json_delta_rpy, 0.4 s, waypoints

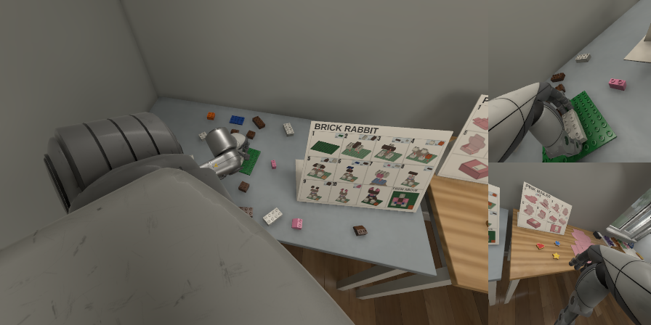R 588 -382 355, 0 0 -100, 100 -2 0, 104, tips 9 -10 133, 25 112 135, 7 113 135, -11 113 131. L 391 510 33, 1 -1 -100, -83 -55 0, 57, tips 12 -13 134, 26 -86 135, 7 -86 135, -11 -46 60. Base. Head 55 55. Camera 94 59 767, 33 47 -82, 82 -57 0

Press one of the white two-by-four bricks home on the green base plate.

{"right": {"position": {"x": 0.2, "y": 0.3, "z": 0.0}}, "left": {"position": {"x": -1.1, "y": -2.2, "z": -0.8}, "grip": 0.41, "thumb": {"thumb_x": 1.0, "thumb_y": -48.3, "thumb_z": -15.0}, "index": {"index_x": -2.4, "index_y": 25.5, "index_z": -5.2}, "middle": {"middle_x": 0.0, "middle_y": 23.9, "middle_z": -7.0}, "ring": {"ring_x": 0.0, "ring_y": 0.3, "ring_z": 0.3}}, "base": {"forward": 0.1, "left": -0.1, "turn_left": 0.0}}
